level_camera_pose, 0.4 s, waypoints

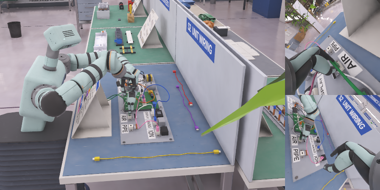R -68 605 1355, 4 100 2, 76 -4 65, 19, tips 13 17 105, 13 61 105, 5 36 62. L -80 824 1574, -7 100 -1, -9 0 100, 3, tips 13 -27 104, 13 -49 106, 5 -38 53. Base. Camera 1660, -1 42 91, 100 2 0
R483651589504600502576496565019t500500500i500500500m500500500 L480706644493600499491500600003t500500500i500500500m500500500 B500500500

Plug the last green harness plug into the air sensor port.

Rm500500499 L480706644493600500491500600000t504468484i507532481
